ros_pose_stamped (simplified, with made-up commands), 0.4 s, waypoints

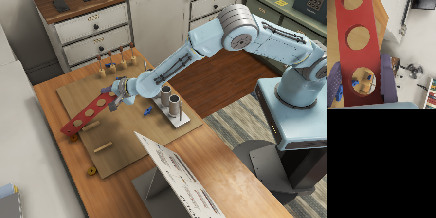R 819 3 1009, 85 -31 -42, 45 4 89, 56. Camera 640 693 1703, -4 -64 -76, -100 7 -2
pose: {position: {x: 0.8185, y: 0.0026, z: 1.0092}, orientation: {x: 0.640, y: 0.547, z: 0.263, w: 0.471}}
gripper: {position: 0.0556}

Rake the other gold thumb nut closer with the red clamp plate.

pose: {position: {x: 0.7948, y: 0.0469, z: 1.0103}, orientation: {x: 0.637, y: 0.551, z: 0.268, w: 0.469}}
gripper: {position: 0.0469}
